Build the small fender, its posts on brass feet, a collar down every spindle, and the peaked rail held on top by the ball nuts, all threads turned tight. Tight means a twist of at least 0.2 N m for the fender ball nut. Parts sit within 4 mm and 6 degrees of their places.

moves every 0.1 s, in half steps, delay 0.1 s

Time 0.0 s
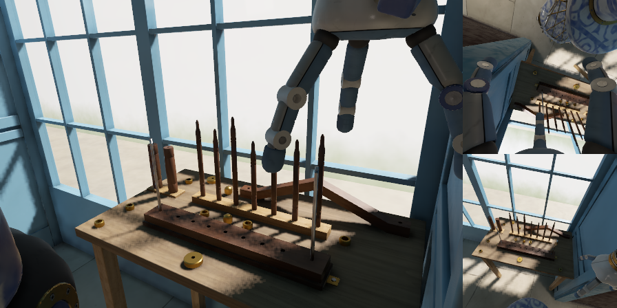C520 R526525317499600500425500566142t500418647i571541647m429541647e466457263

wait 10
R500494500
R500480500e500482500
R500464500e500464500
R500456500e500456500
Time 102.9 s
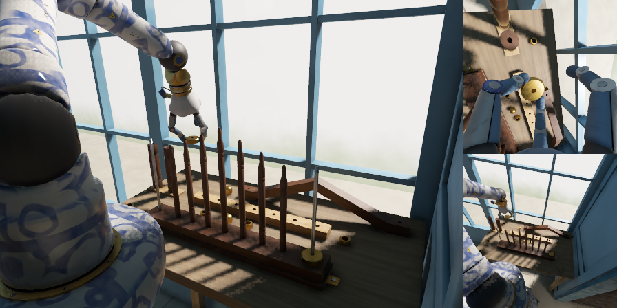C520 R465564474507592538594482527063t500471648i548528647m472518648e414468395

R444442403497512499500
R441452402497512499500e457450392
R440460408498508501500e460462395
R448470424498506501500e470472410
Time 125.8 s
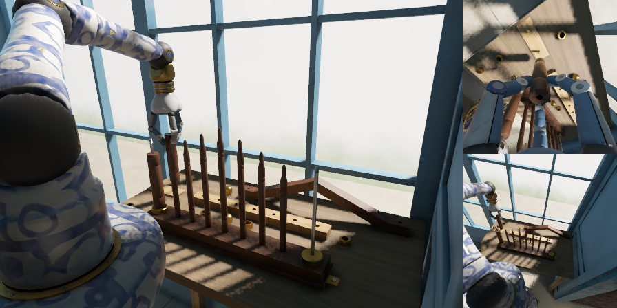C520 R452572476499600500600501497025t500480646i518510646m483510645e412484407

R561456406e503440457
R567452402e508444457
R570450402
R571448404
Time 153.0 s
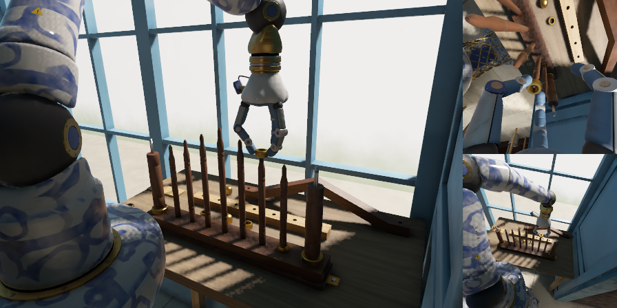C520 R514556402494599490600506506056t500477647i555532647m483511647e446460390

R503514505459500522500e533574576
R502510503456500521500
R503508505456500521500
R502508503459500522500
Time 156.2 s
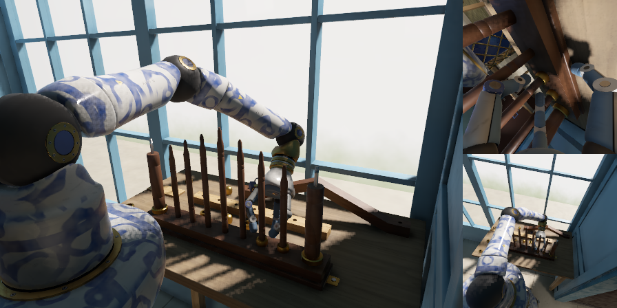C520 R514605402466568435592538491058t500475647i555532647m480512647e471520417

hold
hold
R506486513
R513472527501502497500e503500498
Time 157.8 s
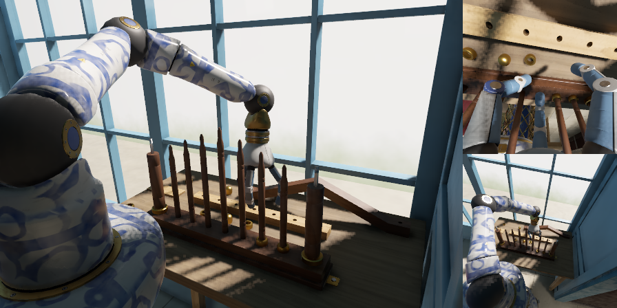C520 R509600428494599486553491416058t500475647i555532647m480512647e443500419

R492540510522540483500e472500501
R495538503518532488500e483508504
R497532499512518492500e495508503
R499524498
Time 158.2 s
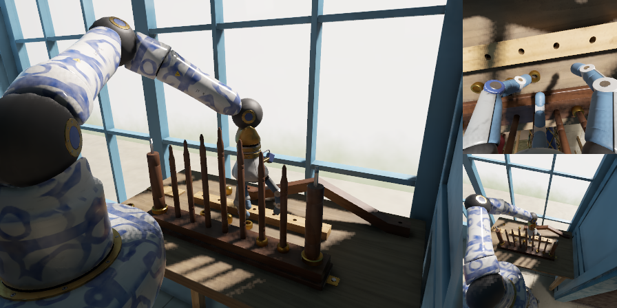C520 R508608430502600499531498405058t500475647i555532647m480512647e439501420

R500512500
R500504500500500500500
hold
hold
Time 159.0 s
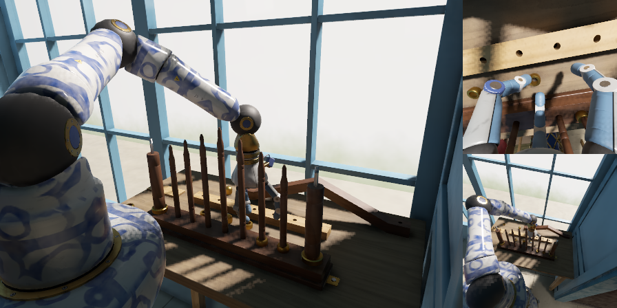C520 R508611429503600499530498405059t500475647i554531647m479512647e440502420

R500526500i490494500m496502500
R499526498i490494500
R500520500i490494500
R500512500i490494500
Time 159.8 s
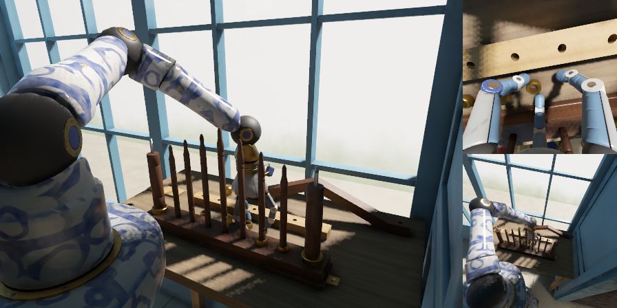C520 R508617429503600499530498405044t500472647i530517647m476514647e442505421

Rt500507497i493496497m510495496
Rt500499500i496498500m500501500
Rm497502501
Rm494502502
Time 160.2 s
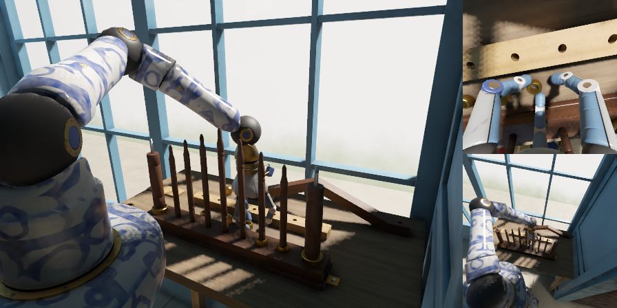C520 R508617429503600499530498405038t500473646i525514646m478513646e442505421

Rt500504501i509505501m504497501
Rt500505500i518510502
Ri519511502
Ri518510500
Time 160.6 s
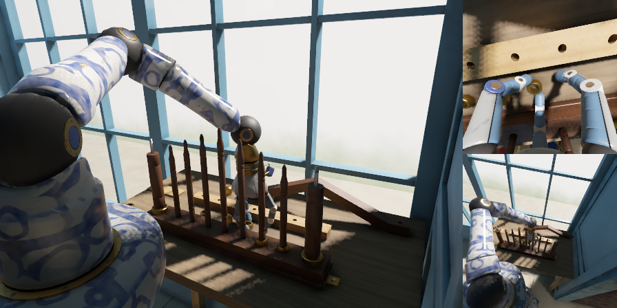C520 R508617429503600499530498405045t500476647i539523649m480512647e442505421

Rt500502499i516509498m503498499
Rt500503499m504497498
Rt500504499m504496498
Rt500505499m505495497
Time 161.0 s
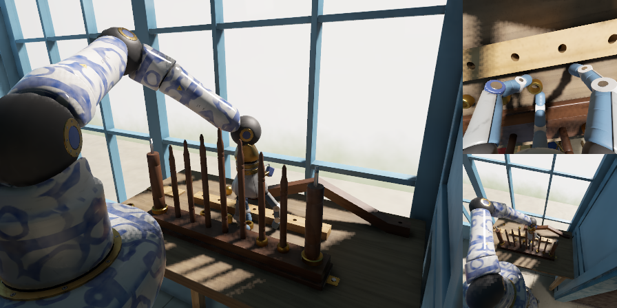C520 R508617429503600499530498405055t500477647i554531647m482512647e442505421

Rm504494497
Rt500505499m504493497
hold
hold
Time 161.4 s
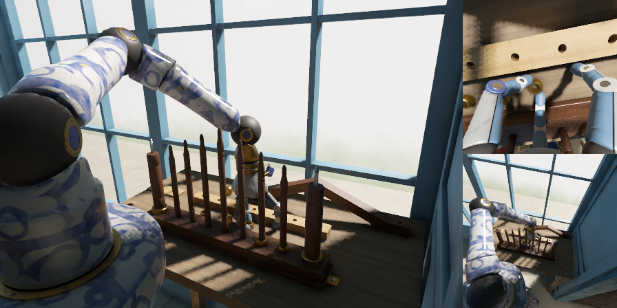C520 R508617429503600499530498405055t500477647i555531647m482511646e442505421

R500474500
R500446500500498500500
R502418499500492500500e480454484
R501398497498480501500e477444479
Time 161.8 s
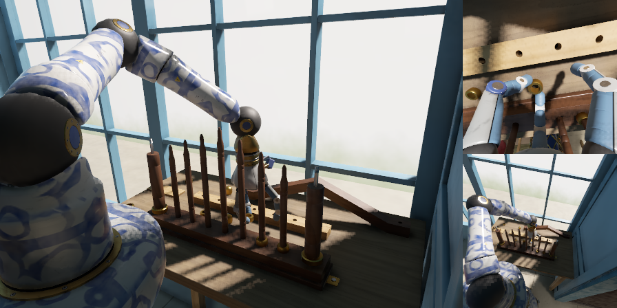C520 R508606429503600500533499406055t500477647i555531647m482511646e439499419

R502382496498458501500e482426469
R506372491498438501500e489414457
R507368486498422501500e497412447
R507368481498412501500e501412440
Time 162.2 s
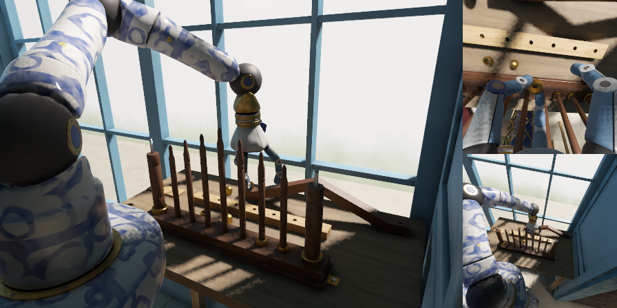C520 R509580428503600501569499428055t500477647i555531647m482511646e436481410

R507370474498410501500e503412431
R506376465500412500500e503416424
R497390454500422500500
R485410448498438501500
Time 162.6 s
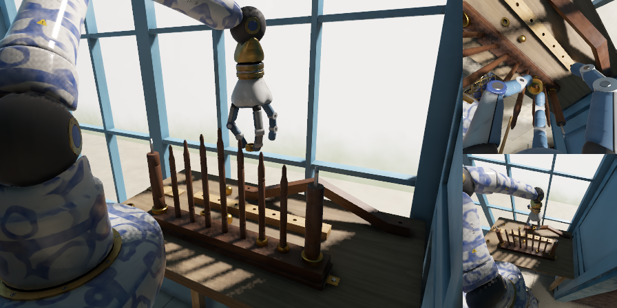C520 R510554421502600503598498483055t500477647i555531647m482511646e436462394

R474438445498456501500
R470464446498472501500
R476484459498486501500
R484496475
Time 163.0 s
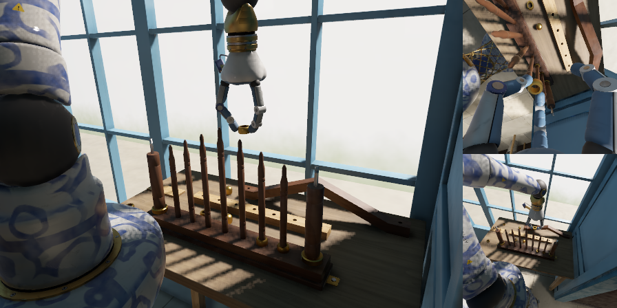C520 R504544410501600504600499506055t500477647i555531647m482511646e433452378

R492502491
R499504498
hold
hold
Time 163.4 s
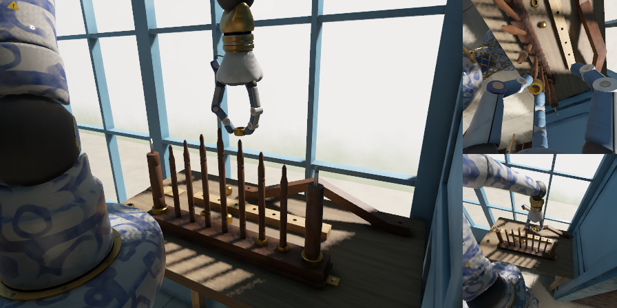C520 R503545409501600503600499506055t500477647i555531647m482511646e433452378

hold
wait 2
R498504497501500502500
R497510495500500504500
R498516497498500504500
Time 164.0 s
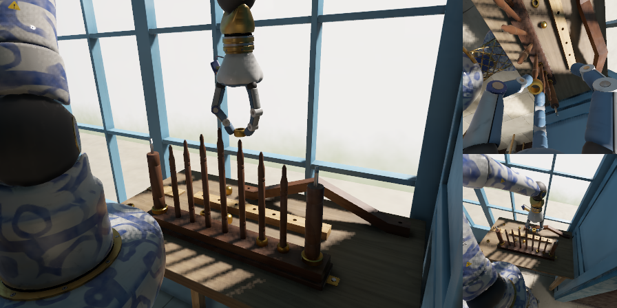C520 R503546408499600503600500506055t500477647i555531647m482511646e434452378

R500522500493500504500e503516531
R500526504482500509500
R503524505469500515500
R504520507461500521500
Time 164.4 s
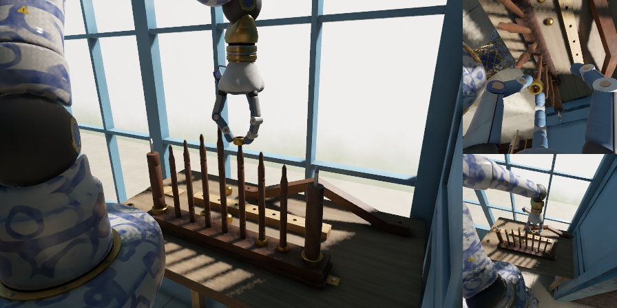C520 R503551409493599490600508506055t500477647i555531647m482511646e436459389

R503514505458500523500
R503510505456500524500
R503510505455500522500
R502510503456500521500
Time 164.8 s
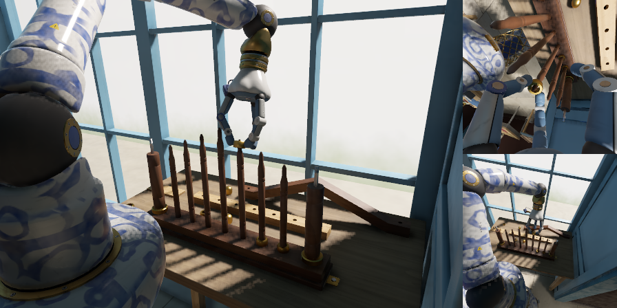C520 R503553409477588459597526500055t500477647i555531647m482511646e446474405

R501512502459500522500e544580550
R501518502463500519500
R501526502471500514500
R500538500484500508500
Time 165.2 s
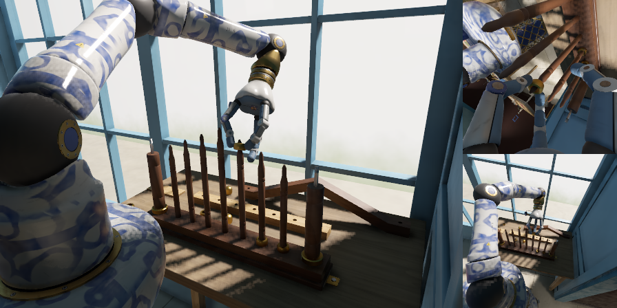C520 R503557409466569437592538492055t500477647i555531647m482511646e454490414

R499552498
R500572500
R501588502
R500600500e509556518
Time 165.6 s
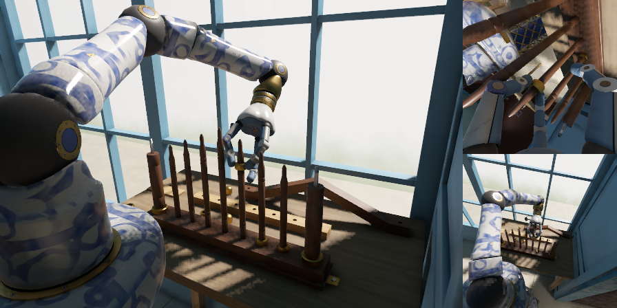C520 R503572408465567435592539490055t500477647i555531647m482511646e457499417

R500604500e511562517
R500604500e514564515
R500598500
R500582500
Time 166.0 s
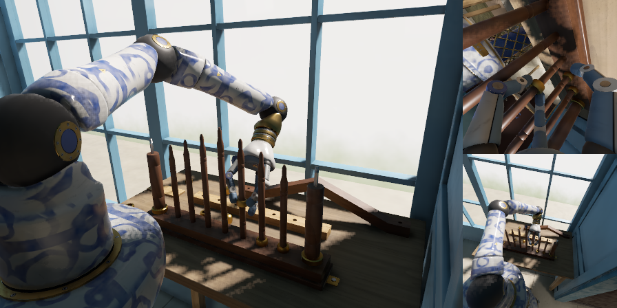C520 R503594408464567435592539490055t500477647i555531647m482511646e460513420

R498562501
R500542500
R500528500
R500512500
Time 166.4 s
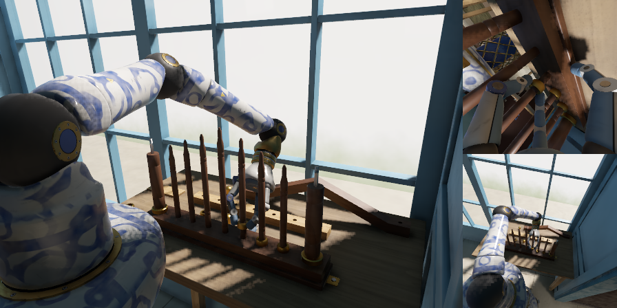C520 R503605408465567435592539490055t500477647i555531647m482511646e462519421

hold
hold
Rt500495500m498501500
R500500500t500492500m496502500
Rt500490499m495503500
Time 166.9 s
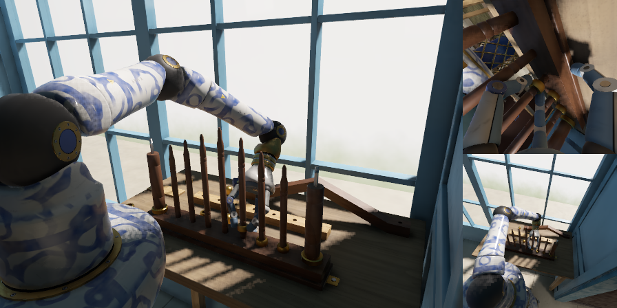C520 R503605408465568435592539490058t500475647i555531647m481511646e462519421

Rt500496500m498501500
Rt500503500m501500500
Rt500506500m502499500
Rt500505500
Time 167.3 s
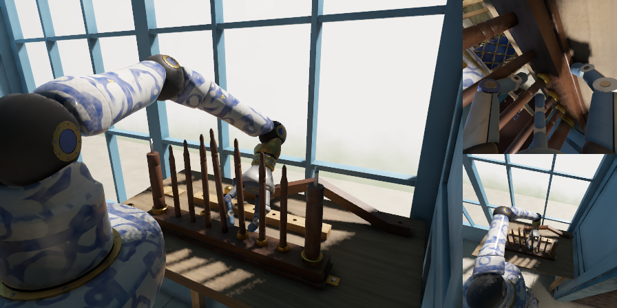C520 R503605408465568435592539490062t500471647i555531647m479512646e462519421

Rt500503500
hold
hold
hold
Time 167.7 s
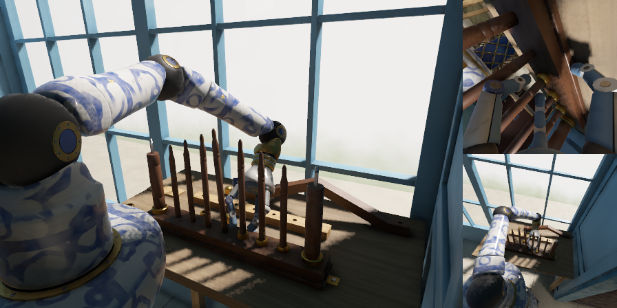C520 R503605408465568435592539490058t500475647i555531647m480512646e462519421

hold
R505490508
R511482517
R510478520
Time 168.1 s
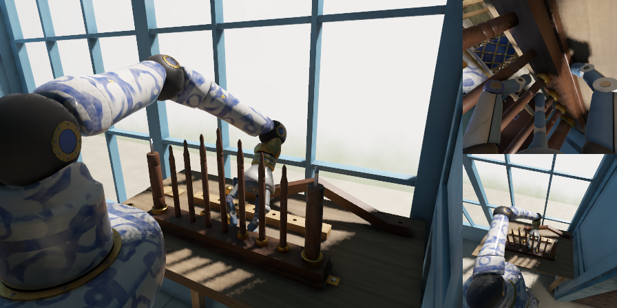C520 R503604410465568435592539491058t500475647i555531647m480512646e463519420

R506480525502502499500
R495480537508502495500
R484480549518500491500
R470478560528502484500e447448506
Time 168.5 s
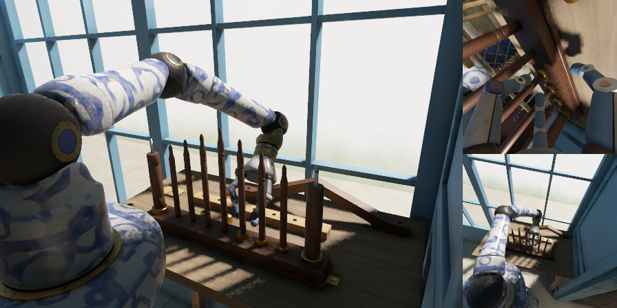C520 R504600417466571439593537491058t500475647i555531647m480512646e461515420

R462478567535504477500
R457484566539504475500
R454494561541504476500
R449506554541504476500
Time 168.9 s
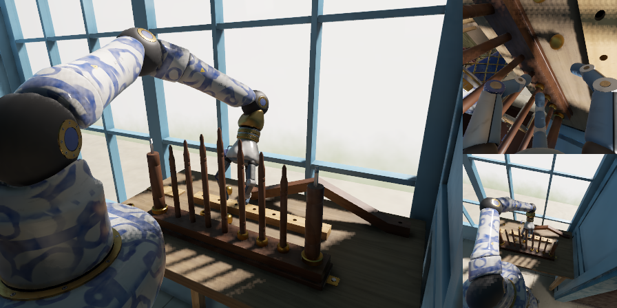C520 R496597431478589460597523497058t500475647i555531647m480512646e445500420

R446516549540504477500
R442530547541504478500e424462482
R444540546541504478500
R451540539531504482500
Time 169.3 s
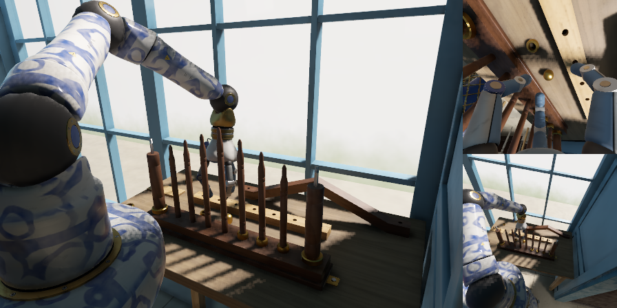C520 R484602443493599490600506498058t500475647i555531647m480512646e429491416

R462534529520502487500
R477526520510500493500
R487518513
R496510505
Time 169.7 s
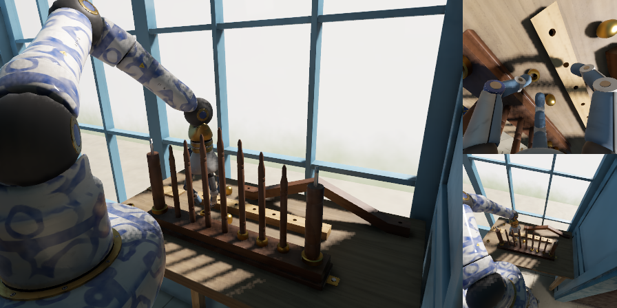C520 R477609449501600502600499497058t500475647i555531647m480512646e425492415

R500506500
R500504500
hold
hold
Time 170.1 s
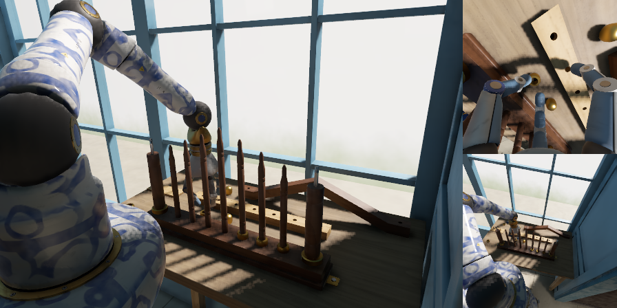C520 R477610449501600502600499497058t500475647i555531647m480512646e425492416

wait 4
Rt500495500i508505500m494503501
Ri509505500
Ri518510494m495503500
Ri518510493
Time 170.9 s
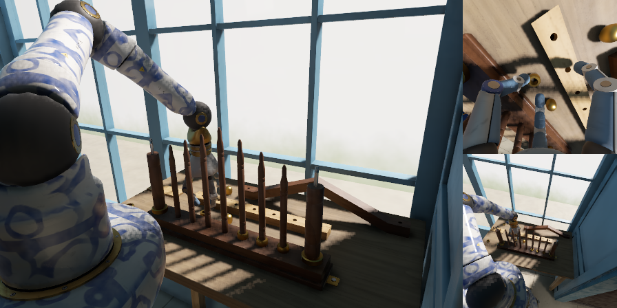C520 R477610449501600502600499497070t500471647i562536647m475514647e425492416

Ri515509494
Ri510506496
Ri508505496
Ri507504496
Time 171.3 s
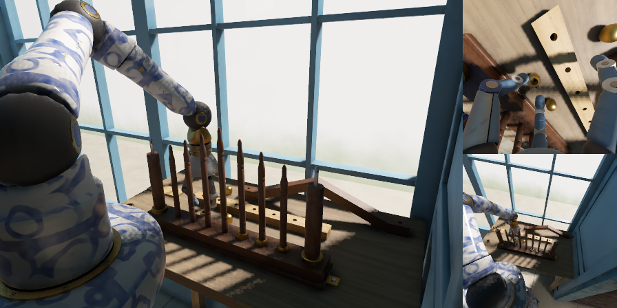C520 R477610449501600502600499497086t500470647i580546640m474515646e425492416

Ri507504496
Ri506503497
Ri505503497
hold
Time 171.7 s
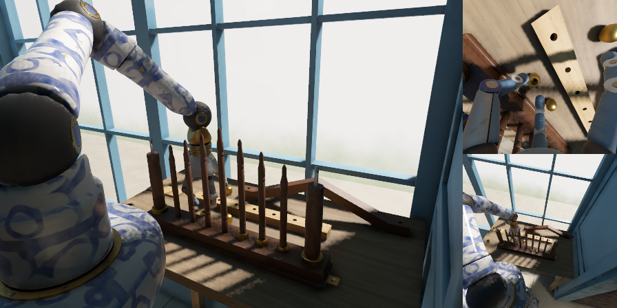C520 R477610449501600502600499497093t500470647i590552634m474515646e425492416

hold
R500508500
R499518498
R500524500
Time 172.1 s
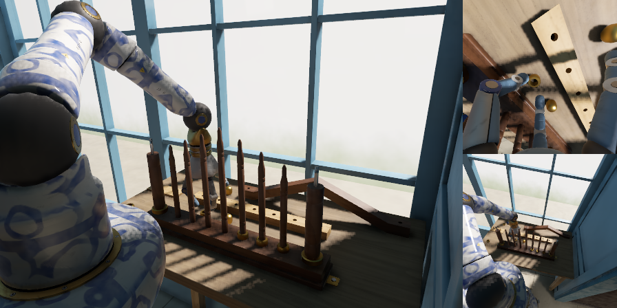C520 R477612449501600502600499497094t500470647i591552634m474515646e425493416

R500526500
R500520500
R502512499
hold
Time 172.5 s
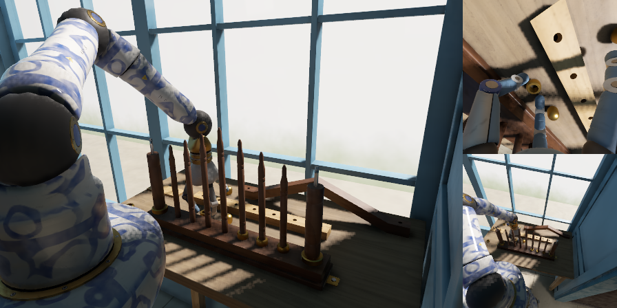C520 R477616449501600502600499497094t500470647i591552634m474515646e427496417

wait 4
Rt500507500m508495500
hold
R500500500
hold
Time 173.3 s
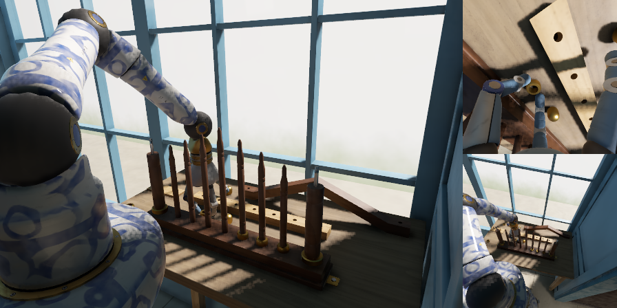C520 R477617449501600502600499497085t500476647i591552634m480512647e427496418

Rt500502499m503498500
Rt500503499m504497500
Rt500503498m505496499
Rt500504498m505495498
